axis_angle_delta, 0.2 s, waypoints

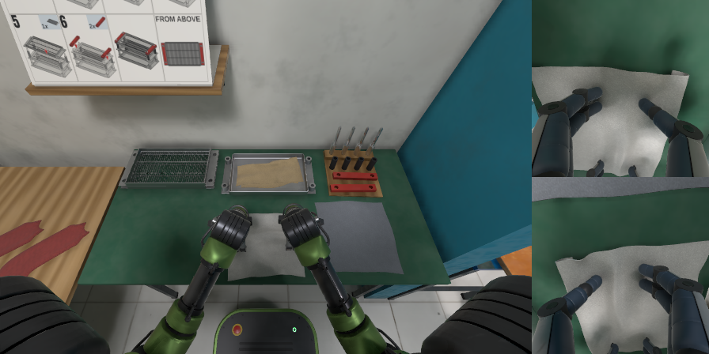R 395 -83 823, -1 0 -100, -100 1 1, 50, tips 0 -34 145, 12 33 147, -12 33 147. L 390 81 823, -1 0 -100, 100 -1 -1, 50, tips 0 34 145, 12 -33 147, -12 -33 147. Base. Head 0 55. Camera 104 0 1573, 57 0 -82, 0 -100 0

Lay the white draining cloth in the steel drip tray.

right position: -0.1 -0.1 -0.2; gripper: 5.0; thumb: 0.0 0.0 0.0; index: 0.0 0.0 0.0; middle: 0.0 0.0 0.0
left position: -0.1 0.0 -0.2; rotation: 0.54 0.64 -0.55 0.7; gripper: 5.0; thumb: 0.0 0.0 0.0; index: 0.0 0.0 0.0; middle: 0.0 0.0 0.0
